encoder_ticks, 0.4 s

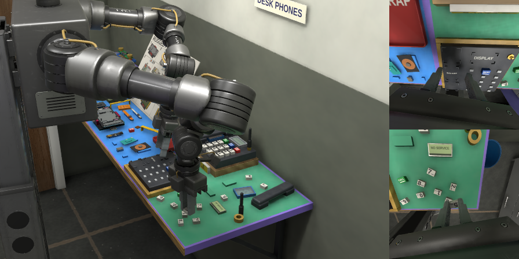R joints 86 41 -125 130 -61 -26 -31, 341 -282 63, 0 0 -100, 40 -92 0, 19. L joints 82 6 -112 107 -68 -1 8, 349 56 69, -24 0 -97, -2 -100 0, 54. Torso joints 811. Base. Camera 27 -1367 881, 26 85 -45, 95 -30 0
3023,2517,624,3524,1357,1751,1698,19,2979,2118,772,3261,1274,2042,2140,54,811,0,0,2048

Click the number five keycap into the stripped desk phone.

3027,2379,639,3547,1317,1753,1431,0,3011,2253,711,3401,1275,1969,1952,58,810,0,0,2048
